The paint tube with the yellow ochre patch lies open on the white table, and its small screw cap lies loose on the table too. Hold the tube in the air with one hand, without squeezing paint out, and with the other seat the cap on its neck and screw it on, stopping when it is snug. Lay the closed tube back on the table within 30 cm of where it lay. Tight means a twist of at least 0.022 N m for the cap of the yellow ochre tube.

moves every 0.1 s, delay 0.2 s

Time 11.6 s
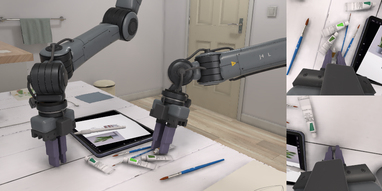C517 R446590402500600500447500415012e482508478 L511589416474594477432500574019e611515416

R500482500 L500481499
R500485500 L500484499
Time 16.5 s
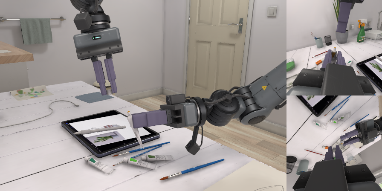C517 R483541392521595478597483520012e435457471 L493555387403501474475531592020e608501386

R511508495496489501500 L500500499499501501500
R505509497 L500500500
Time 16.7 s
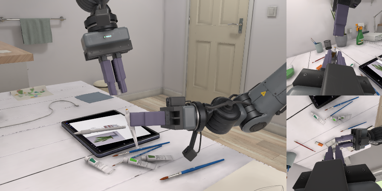C517 R488541390524594477590487541012e436457469 L492554386403494478477535591020e606502387

R502506498
R501503499
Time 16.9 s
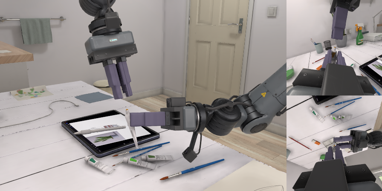C517 R490543389525594476588489547012e437457467 L492554386403494478477535591020e606502388

R501502500500500500500
R500501500
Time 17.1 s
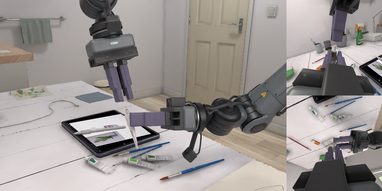C517 R490544388525594476588489547012e438458467 L492554386403494478477535591020e606502388

hold
hold
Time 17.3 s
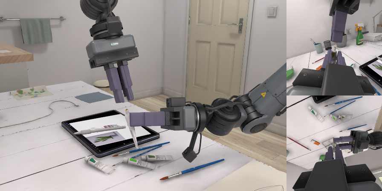C517 R490545388525594476588489547012e438458467 L492554386403494478477535591020e606502388

R500501499
R501503499
R502506499
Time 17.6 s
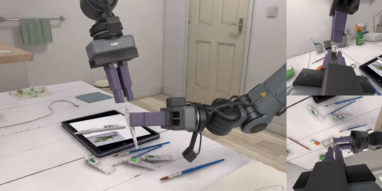C517 R490545388525594476588489547012e438458467 L492554386403494478477535591020e606502387

R501507498
R501507498
